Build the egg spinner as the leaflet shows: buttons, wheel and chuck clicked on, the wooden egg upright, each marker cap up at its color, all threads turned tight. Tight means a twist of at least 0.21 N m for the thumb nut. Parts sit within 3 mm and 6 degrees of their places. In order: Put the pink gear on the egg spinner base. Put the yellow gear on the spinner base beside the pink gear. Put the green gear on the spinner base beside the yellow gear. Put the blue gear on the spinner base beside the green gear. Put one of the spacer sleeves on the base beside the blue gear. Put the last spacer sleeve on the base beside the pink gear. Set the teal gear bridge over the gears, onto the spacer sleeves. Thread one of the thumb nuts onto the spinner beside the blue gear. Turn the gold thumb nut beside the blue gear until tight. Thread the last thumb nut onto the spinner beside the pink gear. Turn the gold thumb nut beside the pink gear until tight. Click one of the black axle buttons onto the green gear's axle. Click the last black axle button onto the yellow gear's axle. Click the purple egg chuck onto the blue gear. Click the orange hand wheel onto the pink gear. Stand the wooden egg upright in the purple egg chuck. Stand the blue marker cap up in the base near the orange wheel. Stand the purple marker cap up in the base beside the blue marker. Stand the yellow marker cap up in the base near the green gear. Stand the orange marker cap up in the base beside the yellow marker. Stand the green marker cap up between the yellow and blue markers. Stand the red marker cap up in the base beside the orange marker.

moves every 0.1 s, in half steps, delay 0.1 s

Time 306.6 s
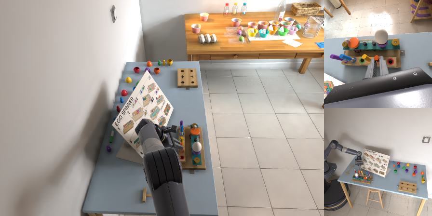C544 R513716407565575515522499403012e494631328

hold
hold
hold
R502498499500500500500
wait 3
R501498497500500500510
hold
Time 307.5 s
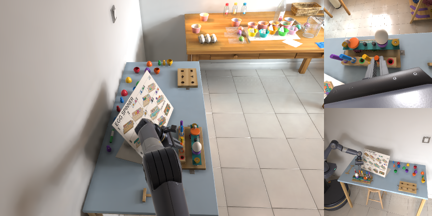C544 R513716407566574514522498403012e493631328

hold
hold
hold
hold
R500492500504500503500
R497484499504498505500
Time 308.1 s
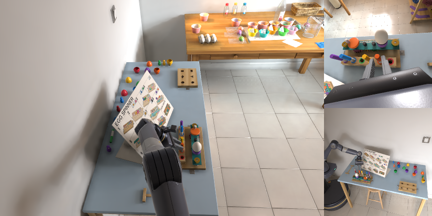C544 R513716407566574514522498403022e493631328

R494472487501492506500
R489462472498486505500
R478454453498476505500
R463456436497466508503
R446468428495458509500
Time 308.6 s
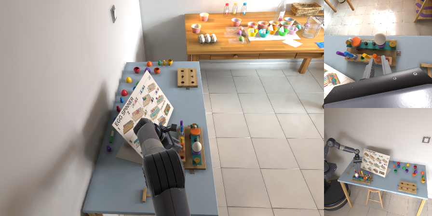C544 R510709402560577521533500406022e495622318

R432482430495454509500
R413496437497454508500
R401504445500454509500
R393508455501452506500
R391510460503454505500
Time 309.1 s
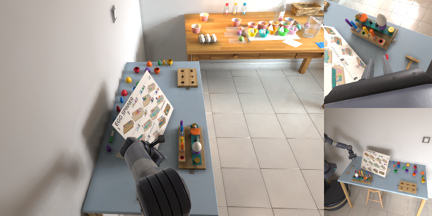C544 R489705385541581542569502428025e494609297

R387514467504454505500
R388516477505456502500
R388518491505460502500
R384522503505462502500
R385524514505462502500
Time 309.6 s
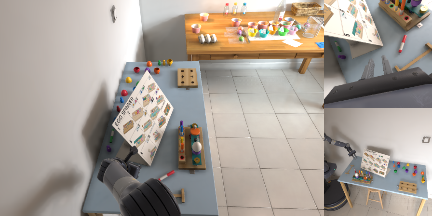C544 R458709377518580557593506463025e488608292

R387526522507464501500
R395524529506468499500
R405524538506472499500
R427520552507478501500
R450514568504486500500
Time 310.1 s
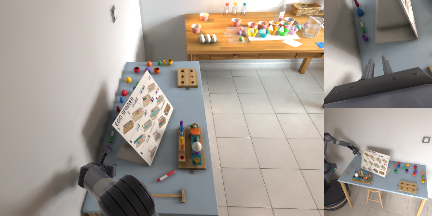C544 R428715384499577564600506494025e474617299

R472510582503494501500
R490510591503498501500
R496508595
R498506596
R499506591
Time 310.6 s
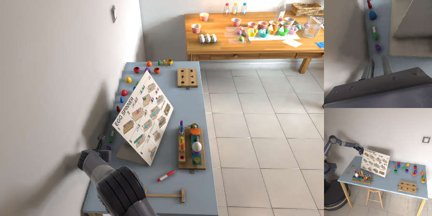C544 R420719405495575566600506501025e468629312

R499508587
R500508580
R499506573
R499506560
R501506546
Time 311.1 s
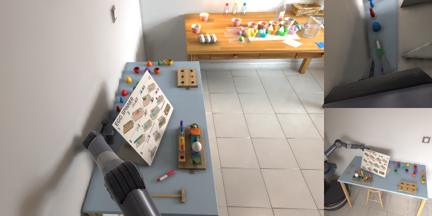C544 R419721429495575566600506501025e466645326

R501502530
R500500520
R502498508
hold
hold
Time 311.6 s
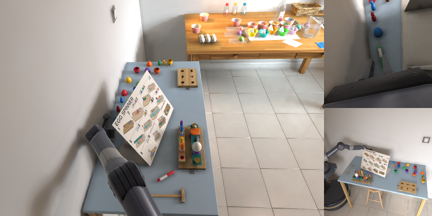C544 R419723437495575566600506501025e466653330

hold
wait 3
R503506496
R503518496497502499500
R505532496496502497500
R506540493498502496500
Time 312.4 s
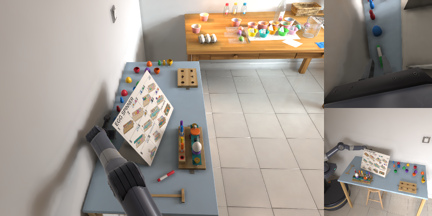C544 R419726437496576565600505500025e466654331

R506542493499502498500
R503536496497502499500
R503526496
R501514497
R501504497
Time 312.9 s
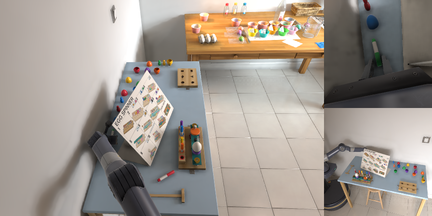C544 R420736436498577564600503498025e464659332

hold
hold
R502496499500500500475
hold
hold
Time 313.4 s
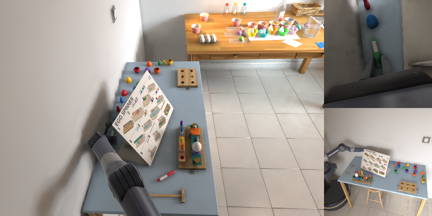C544 R420736436498577564600503498017e464659332

hold
hold
hold
R501492497
R501482497
R501466497
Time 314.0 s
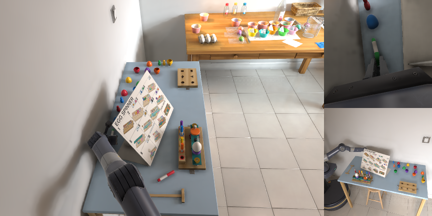C544 R420735436498577564600503498012e464659332

R503456496
R503450488
R502450477
R502456457
R504468438
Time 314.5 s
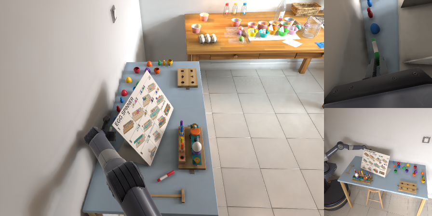C544 R420724432498577564600504498012e465651329

R506476422
R506482409
R507486397
R507486393
R507486393
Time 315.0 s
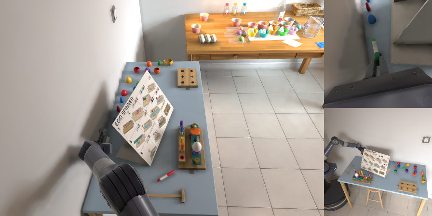C544 R421719409498577564600504499012e468632316

R508486390
R512486393499500498500
R517484399499498494500
R534480413497494484500
R554476431494488474500
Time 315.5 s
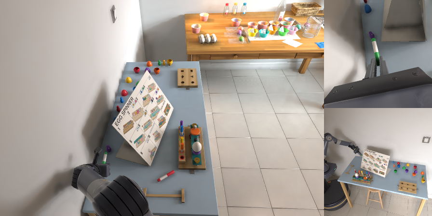C544 R424715380500577564600500500012e472618299

R578472450491482462500
R596468464488478450500
R605464471484476446500
R607464479481474445500
R608464489479472446500
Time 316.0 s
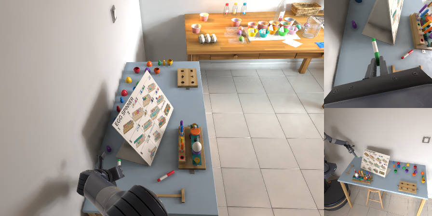C544 R448707368519579558590462522012e483609288

R606466501475472447500
R600468515472472449500
R598470529468470451500
R596470539465470454500
R595472544464470455500
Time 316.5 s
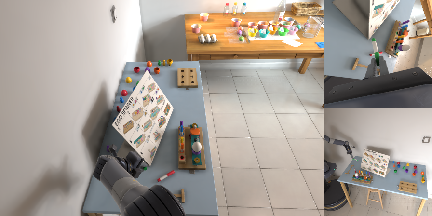C544 R475698371542578546554437556012e491606287

R592472545462470456500
R589472549461472459500
R581476559460472461500
R570480573456472463500
R550484589455472466500
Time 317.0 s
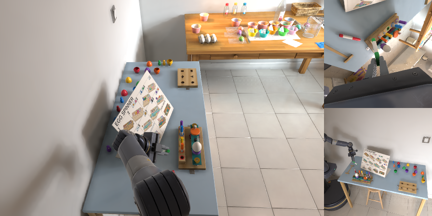C544 R498691386561573531512453587012e494609297

R539488603456472468500
R531494609458474471500
R530502607460478477500
R532514596470484483500
R533526580482488489500
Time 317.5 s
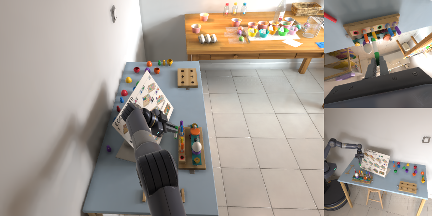C544 R508690413573566518483492598012e490627323

R533540555490492493500
R529550533
R520552515
R511548504
R506534499
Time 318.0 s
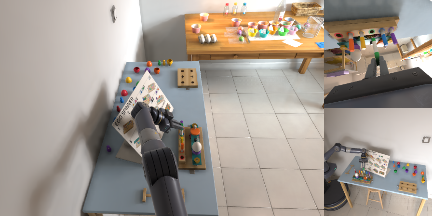C544 R515702425575564517479500598012e491642335

R504520498
hold
hold
hold
R501500497
R501502497
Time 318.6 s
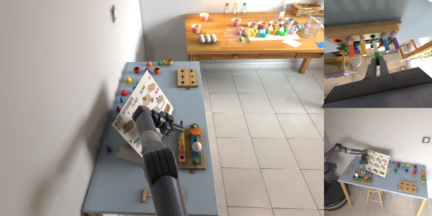C544 R516706425575564517479499598012e492644336

R500506500501500497500
R500508500
R500510500499500498500
R502508499
R501510497
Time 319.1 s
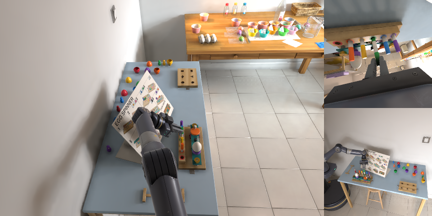C544 R515709425576563517479500598012e491645337

R501510497
R502510499
R502508499
R501508497
R501510497
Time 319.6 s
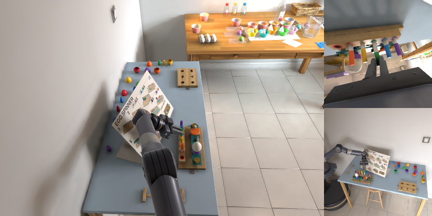C544 R515712425576563517479500598012e491646338

R501510497
R504510498
R504510498
R501510497
R501508497
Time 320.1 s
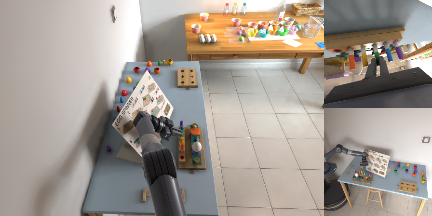C544 R515715425576563517479500598012e491648339

R501506497
R502504499500500500510
hold
hold
hold
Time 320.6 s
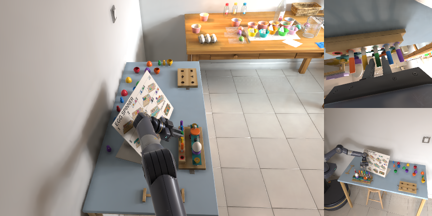C544 R515717425576562517479500598022e490649339

hold
R501498497
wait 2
R501488497
R501478497499500503500
R499468487497498508500
R494464474492496517500
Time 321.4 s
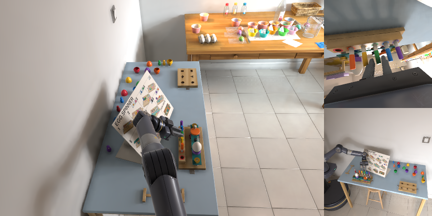C544 R515714425575564516478500598022e491647338

R487464453485494529500
R481472432481492540500
R473488409480488547500
R468500394476486553503
R468508394477486555500
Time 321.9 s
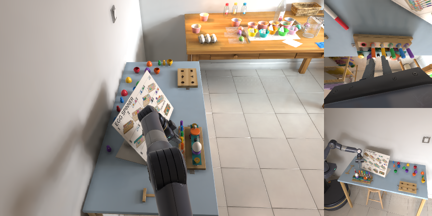C544 R510708407549587510468506595022e497628326

R468516398478486557500
R471532414480486556500
R477546436483486552500
R484554461487488544500
R489552481493492532500
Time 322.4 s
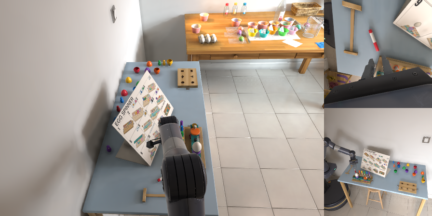C544 R502716385501600497453503588025e506616313

R494542492496496520500
R498526496498498510500
hold
R501502497
hold
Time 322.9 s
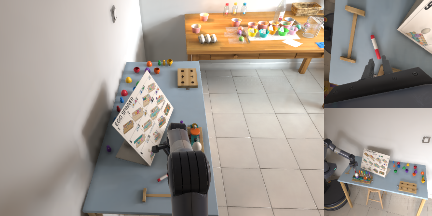C544 R501724384488599494450499587025e509619317

hold
R502514499500498500500
R502534499
R502550499
R501556497498500501500
R501544497
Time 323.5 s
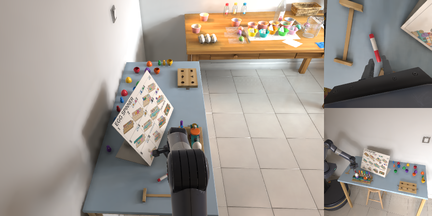C544 R501733384488599494449500586025e509622320

R502524499
R501508497
hold
hold
R500498500500500500475
hold
